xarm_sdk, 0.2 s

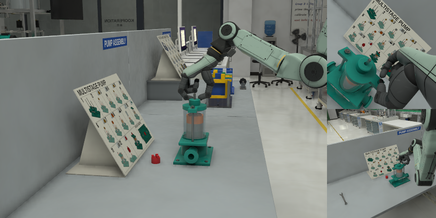R 585 -218 185, 0 0 -100, 98 18 0, 6, tips 20 38 129, 27 73 131, 8 53 85, -13 50 75. Base. Camera 437 1217 448, 18 -96 -20, -98 -18 -1
arm.set_servo_cartesian([584.8, -217.7, 184.6, -179.9, -0.1, 100.5])
arm.set_gripper_position(42)
arm.move_thumb(20.5, 38.1, 128.6)
arm.move_index(26.6, 72.5, 131.2)
arm.move_middle(7.7, 53.4, 84.7)
arm.move_ring(-13.5, 49.9, 74.5)
base.move(0.0, 0.0, 0.0)

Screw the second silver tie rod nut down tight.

arm.set_servo_cartesian([584.8, -217.9, 184.6, -179.9, -0.1, 100.5])
arm.set_gripper_position(2)
arm.move_thumb(10.5, 42.1, 128.6)
arm.move_index(36.6, 67.5, 131.2)
arm.move_middle(7.7, 53.4, 84.0)
arm.move_ring(-13.5, 49.9, 74.6)
base.move(-0.2, 0.0, 0.0)
